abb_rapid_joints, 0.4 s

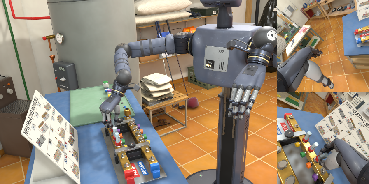R joints 82 54 -93 104 49 -58 63, 599 -234 107, 4 3 -100, 100 1 4, 8, tips 15 35 124, 24 58 125, 6 58 125, -10 43 56, -22 41 51. L joints 81 68 -55 119 72 -91 46, 500 300 307, 0 0 -100, -100 0 0, 96, tips 15 12 123, 21 -106 124, 4 -106 125, -13 -107 122, -28 -104 102. Torso joints 734. Base. Camera 1231 609 682, -64 -67 -38, -70 71 -8
T_ROB_R: MoveAbsJ [82.1,54.1,-93.5,104.3,48.9,-57.7,63.0], vmax, fine, tool0;
T_ROB_R: g_MoveTo 8.4;
T_ROB_R: Set_thumb [14.5,34.7,124.4];
T_ROB_R: Set_index [23.6,58.2,125.3];
T_ROB_R: Set_middle [6.2,58.0,124.5];
T_ROB_R: Set_ring [-10.0,43.1,55.9];
T_ROB_R: Set_little [-21.8,41.4,50.8];
T_ROB_L: MoveAbsJ [81.4,67.6,-54.6,118.8,72.3,-90.8,45.8], vmax, fine, tool0;
T_ROB_L: g_MoveTo 96.0;
T_ROB_L: Set_thumb [15.1,12.0,123.1];
T_ROB_L: Set_index [21.1,-105.7,124.2];
T_ROB_L: Set_middle [4.0,-106.2,125.3];
T_ROB_L: Set_ring [-12.5,-106.9,121.5];
T_ROB_L: Set_little [-28.1,-104.4,102.2];
Set_torso [734.5];
Set_base [0.0,0.0,0.0];

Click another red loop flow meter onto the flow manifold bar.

T_ROB_R: MoveAbsJ [80.6,54.2,-93.5,104.1,47.5,-56.2,63.8], vmax, fine, tool0;
T_ROB_R: g_MoveTo 0.0;
T_ROB_R: Set_thumb [16.5,49.8,119.5];
T_ROB_R: Set_index [21.7,48.6,121.6];
T_ROB_R: Set_middle [6.0,52.3,121.8];
T_ROB_R: Set_ring [-10.1,43.3,55.7];
T_ROB_R: Set_little [-21.3,41.0,51.4];
T_ROB_L: MoveAbsJ [81.4,67.6,-54.6,118.8,72.4,-90.8,45.9], vmax, fine, tool0;
